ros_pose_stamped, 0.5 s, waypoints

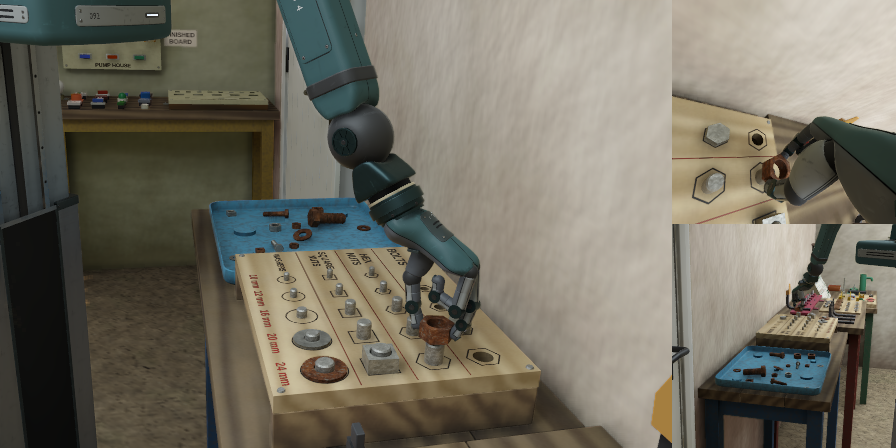R 689 -109 125, -1 -4 -100, 99 -13 -1, 19, tips 15 23 124, 15 69 126, 6 45 63. Base. Camera 817 -826 486, -32 89 -32, 93 36 5
pose: {position: {x: 0.6893, y: -0.1090, z: 0.1249}, orientation: {x: 0.751, y: 0.659, z: -0.019, w: 0.012}}
gripper: {position: 0.0189}
thumb: {thumb_x: 0.0152, thumb_y: 0.0229, thumb_z: 0.1243}
index: {index_x: 0.0155, index_y: 0.0689, index_z: 0.1257}
middle: {middle_x: 0.0064, middle_y: 0.0446, middle_z: 0.0629}
base: {forward: 0.0000, left: 0.0000, turn_left: 0.000}

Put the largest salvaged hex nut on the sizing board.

pose: {position: {x: 0.6898, y: -0.1094, z: 0.1144}, orientation: {x: 0.752, y: 0.659, z: -0.019, w: 0.015}}
gripper: {position: 0.0035}
thumb: {thumb_x: 0.0161, thumb_y: 0.0339, thumb_z: 0.1222}
index: {index_x: 0.0170, index_y: 0.0576, index_z: 0.1226}
middle: {middle_x: 0.0064, middle_y: 0.0447, middle_z: 0.0629}
base: {forward: 0.0002, left: 0.0000, turn_left: 0.000}
